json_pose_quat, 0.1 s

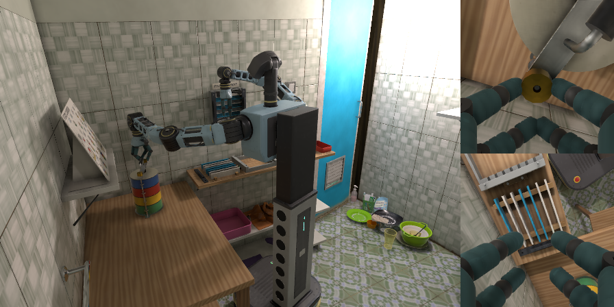R 404 -20 450, 0 0 -100, -80 60 1, 22, tips 19 -19 131, 19 19 131, -19 19 131, -19 -19 131. L 582 445 256, 0 0 -100, -4 100 0, 19, tips 19 17 130, 19 -18 131, -19 -5 126, -19 5 126. Base. Camera -806 987 817, 71 -60 -37, -66 -75 -5
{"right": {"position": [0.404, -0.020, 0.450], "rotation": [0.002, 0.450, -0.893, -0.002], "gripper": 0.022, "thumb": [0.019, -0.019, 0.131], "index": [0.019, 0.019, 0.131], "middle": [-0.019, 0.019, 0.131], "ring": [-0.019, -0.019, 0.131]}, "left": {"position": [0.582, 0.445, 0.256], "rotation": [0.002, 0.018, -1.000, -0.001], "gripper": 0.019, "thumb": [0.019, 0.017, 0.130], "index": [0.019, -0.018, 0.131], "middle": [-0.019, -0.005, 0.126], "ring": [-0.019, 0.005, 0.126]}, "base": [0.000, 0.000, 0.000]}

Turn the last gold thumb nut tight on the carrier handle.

{"right": {"thumb": [0.019, -0.020, 0.131], "ring": [-0.019, -0.020, 0.131]}, "left": {"position": [0.582, 0.441, 0.257], "rotation": [0.003, -0.078, -0.997, -0.001], "gripper": 0.004, "thumb": [0.019, -0.012, 0.115], "index": [0.019, 0.023, 0.103], "middle": [-0.019, 0.021, 0.107], "ring": [-0.019, -0.022, 0.106]}}
